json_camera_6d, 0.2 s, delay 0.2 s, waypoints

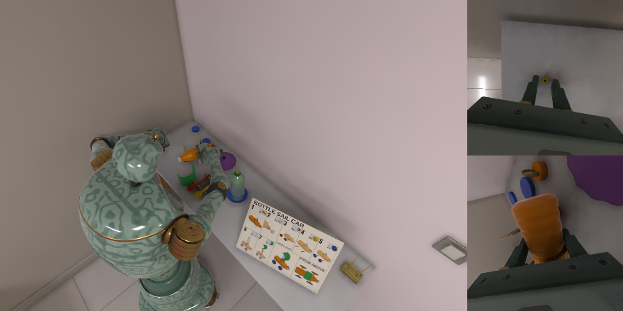R -205 -23 1547, -42 -9 90, 29 93 23, 64. L -460 -28 1606, -21 38 90, 84 -41 36, 26. Base. Camera 1230, 0 -65 -76
{"right": {"position": [-0.205, -0.023, 1.547], "rotation": [0.857, -0.361, 0.369, 0.292, 0.929, 0.229], "gripper": 0.064}, "left": {"position": [-0.460, -0.028, 1.606], "rotation": [-0.504, -0.831, 0.235, 0.838, -0.406, 0.364], "gripper": 0.026}, "base": [0.000, 0.000, 0.000]}

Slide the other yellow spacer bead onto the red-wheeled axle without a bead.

{"right": {"position": [-0.205, -0.023, 1.548], "rotation": [0.848, -0.371, 0.378, 0.302, 0.925, 0.229], "gripper": 0.063}, "left": {"position": [-0.463, -0.024, 1.615], "rotation": [-0.508, -0.828, 0.238, 0.839, -0.413, 0.355], "gripper": 0.026}, "base": [0.000, 0.000, 0.000]}
